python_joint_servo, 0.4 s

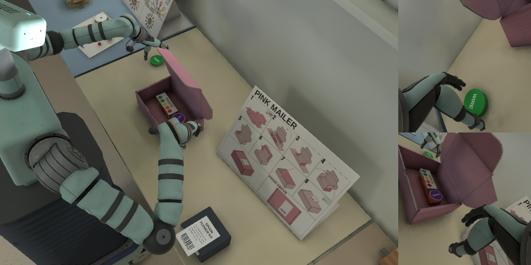R joints 31 57 -25 127 74 -90 59, 449 -203 124, 1 1 -100, 91 41 2, 50, tips 13 8 105, 18 71 105, 4 70 105. L joints 35 44 -21 87 68 -71 22, 581 281 33, 3 -1 -100, -93 36 -3, 75, tips 13 5 105, 18 -83 105, 3 -83 105. Torso joints 249. Base. Camera 98 -805 1207, 30 47 -83, 84 -54 0
right.servo_j([0.547, 0.991, -0.437, 2.225, 1.288, -1.577, 1.023])
right.gripper.move(0.050)
right.move_thumb(0.013, 0.008, 0.105)
right.move_index(0.018, 0.071, 0.105)
right.move_middle(0.004, 0.070, 0.105)
left.servo_j([0.610, 0.760, -0.361, 1.511, 1.185, -1.233, 0.382])
left.gripper.move(0.075)
left.move_thumb(0.013, 0.005, 0.105)
left.move_index(0.018, -0.083, 0.105)
left.move_middle(0.003, -0.083, 0.105)
torso.move(0.249)
base.move(0.000, 0.000, 0.000)

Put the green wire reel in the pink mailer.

right.move_thumb(0.012, 0.008, 0.105)
right.move_middle(0.004, 0.071, 0.105)
left.servo_j([0.593, 0.735, -0.372, 1.472, 1.151, -1.179, 0.340])
left.move_thumb(0.013, 0.004, 0.105)
